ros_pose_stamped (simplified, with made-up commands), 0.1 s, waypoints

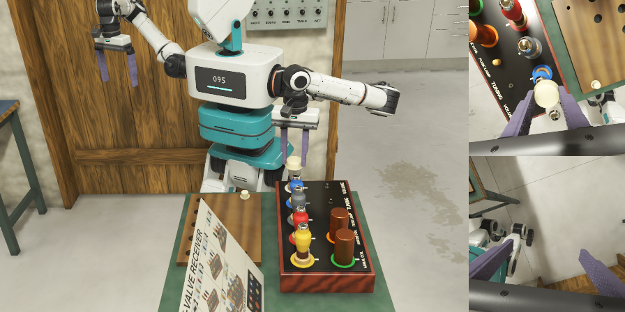R 254 -359 1145, 0 0 -100, 0 -100 0, 128. L 317 353 1019, 0 -1 -100, 23 -97 1, 45. Base. Camera 1426 815 1724, -74 -45 -50, -49 87 -5
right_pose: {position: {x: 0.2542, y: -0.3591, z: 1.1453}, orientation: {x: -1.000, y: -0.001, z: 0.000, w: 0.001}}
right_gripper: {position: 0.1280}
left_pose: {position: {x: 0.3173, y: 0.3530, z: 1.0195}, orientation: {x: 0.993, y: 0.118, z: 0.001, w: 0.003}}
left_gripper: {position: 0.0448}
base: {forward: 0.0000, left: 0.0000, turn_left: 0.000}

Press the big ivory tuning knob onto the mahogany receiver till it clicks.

right_pose: {position: {x: 0.2534, y: -0.3599, z: 1.1457}, orientation: {x: -1.000, y: -0.001, z: 0.000, w: 0.000}}
left_pose: {position: {x: 0.2955, y: 0.4285, z: 1.0148}, orientation: {x: 0.993, y: 0.120, z: 0.000, w: -0.001}}
left_gripper: {position: 0.0351}
